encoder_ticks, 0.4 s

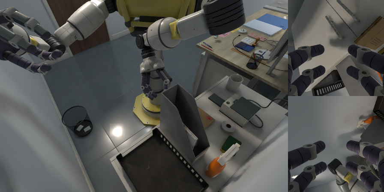R joints 71 27 -23 74 -66 82 -32, 835 -167 558, 6 99 -16, -19 -14 -97, 50, tips 29 -38 234, 29 38 235, -29 38 235, -29 -37 235. L joints 108 3 -117 130 73 -99 32, 510 126 67, 56 39 -73, -7 90 42, 56, tips 30 41 234, 29 -41 234, -29 -40 234, -29 41 234. Torso joints 603. Camera 1134 240 796, -61 -21 -76, -26 96 -6
2856,2357,1786,2885,1300,2985,1679,50,29,-38,234,29,38,235,-29,38,235,-29,-37,235,3276,2084,712,3528,2875,923,2418,56,30,41,234,29,-41,234,-29,-40,234,-29,41,234,603

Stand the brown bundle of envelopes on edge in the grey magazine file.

2856,2357,1786,2886,1299,2983,1680,50,29,-38,234,29,38,235,-29,38,235,-29,-37,235,3297,2025,633,3517,2864,922,2298,46,30,34,233,29,-30,232,-29,-29,233,-29,29,233,602
